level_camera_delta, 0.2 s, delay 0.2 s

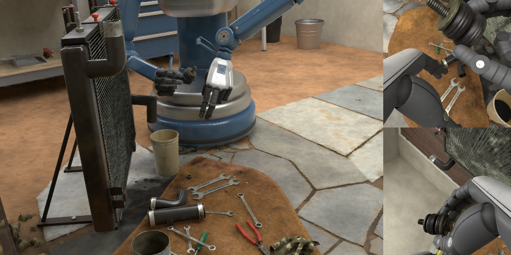R -55 456 1518, 73 -8 -68, -67 -24 -70, 44, tips 22 34 177, 34 99 177, 9 98 177, -14 61 79, -31 59 72. L 21 578 1559, -34 91 24, 3 -24 97, 136, tips 21 16 175, 33 -149 177, 9 -149 178, -14 -57 93, -31 -55 85. Camera 942, -2 40 91, 100 6 0

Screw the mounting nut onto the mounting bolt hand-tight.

R500500500500500500485t505541487i497477493m500482494r500500499l501500501 L470597502483532488481t500486501i500514501m500515500r500499500l500500500
